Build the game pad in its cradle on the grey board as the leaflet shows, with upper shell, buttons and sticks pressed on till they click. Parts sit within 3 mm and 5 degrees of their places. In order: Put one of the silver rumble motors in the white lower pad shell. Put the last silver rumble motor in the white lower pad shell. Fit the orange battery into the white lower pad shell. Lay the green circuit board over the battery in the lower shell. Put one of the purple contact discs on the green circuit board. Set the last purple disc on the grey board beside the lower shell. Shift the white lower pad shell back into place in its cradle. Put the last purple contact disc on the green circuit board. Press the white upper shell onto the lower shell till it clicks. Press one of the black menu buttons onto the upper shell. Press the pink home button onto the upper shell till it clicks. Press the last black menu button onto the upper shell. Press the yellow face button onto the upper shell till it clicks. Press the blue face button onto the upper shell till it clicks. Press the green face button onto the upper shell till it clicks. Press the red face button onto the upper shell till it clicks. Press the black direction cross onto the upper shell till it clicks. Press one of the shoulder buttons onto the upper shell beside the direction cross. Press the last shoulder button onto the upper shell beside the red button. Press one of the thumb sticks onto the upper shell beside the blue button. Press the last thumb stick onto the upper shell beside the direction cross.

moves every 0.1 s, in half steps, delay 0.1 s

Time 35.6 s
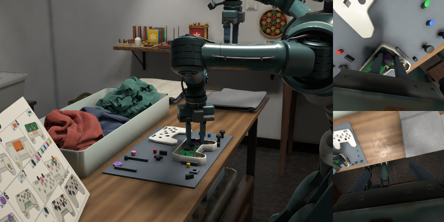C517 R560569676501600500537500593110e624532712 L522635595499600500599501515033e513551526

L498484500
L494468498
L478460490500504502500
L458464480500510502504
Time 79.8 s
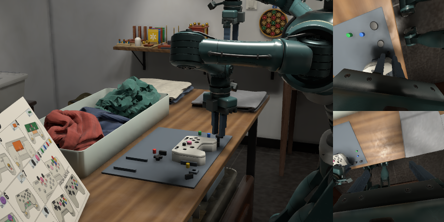C517 R560569676501600500537500593110e624532712 L541629601498600500563501422020e513549536

hold
L500522500
L500542500
L500542498
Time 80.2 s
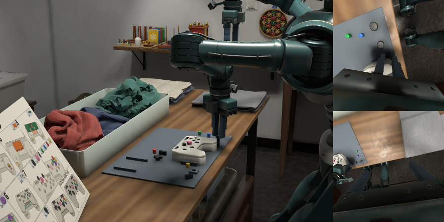C517 R560569676501600500537500593110e624532712 L541631601498600500562501422020e513550536

L500526500
L500512500
L500506500500500500480
hold
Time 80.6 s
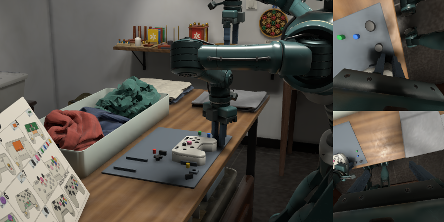C517 R560569676501600500537500593110e624532712 L541636601498600500562501422020e513554537

L500502500
hold
L500496500
L500470500
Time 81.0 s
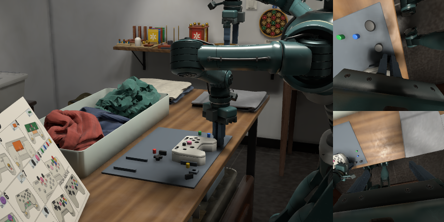C517 R560569676501600500537500593110e624532712 L541637600499600500563501422009e513554537

L498442500500498500500
L488432494500488500500e502454480
L474442488500476500500
L456460482500462498500
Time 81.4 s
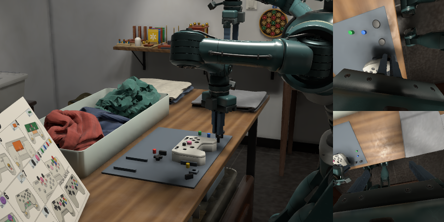C517 R560569676501600500537500593110e624532712 L539626600498600500567501426009e513549535

L444476477500450498500
L436490473500444500500
L436496473500444502500
L438502475500444500500
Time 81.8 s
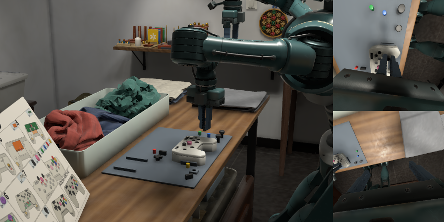C517 R560569676501600500537500593110e624532712 L527621595499600500589501453009e514546525

L440504477500448500500
L452504480500458500500e504498480
L468504486500472500500
L484502494500486502500
